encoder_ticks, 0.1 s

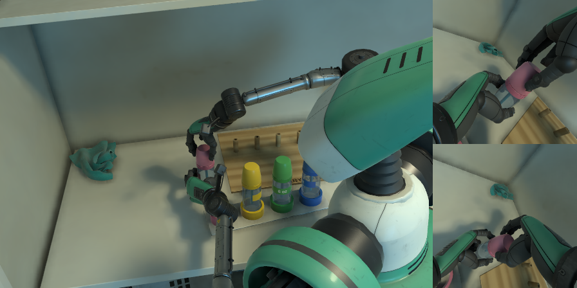R joints 108 46 -107 100 64 -57 57, 591 -155 151, 3 -3 -100, 99 11 3, 39, tips 15 16 124, 24 69 125, 5 71 125, -10 43 57, -22 41 51. L joints 36 3 -53 80 -24 -33 129, 590 -163 66, 40 -85 -33, -90 -43 0, 43, tips 16 -17 124, 25 -75 125, 8 -76 125, -10 -43 56, -22 -42 51. Torso joints 255. Base. Camera -126 545 883, 56 -60 -57, -76 -65 -6
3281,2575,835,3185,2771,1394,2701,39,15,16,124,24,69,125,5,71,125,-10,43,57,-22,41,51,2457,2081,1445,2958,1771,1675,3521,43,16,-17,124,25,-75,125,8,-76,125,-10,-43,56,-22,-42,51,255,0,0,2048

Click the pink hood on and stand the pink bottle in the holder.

3261,2567,827,3170,2757,1410,2705,24,21,67,103,21,43,116,5,47,114,-10,43,55,-21,41,51,2461,2079,1444,2946,1780,1675,3520,28,20,-60,108,22,-52,119,6,-54,118,-10,-44,55,-22,-42,51,254,0,0,2048
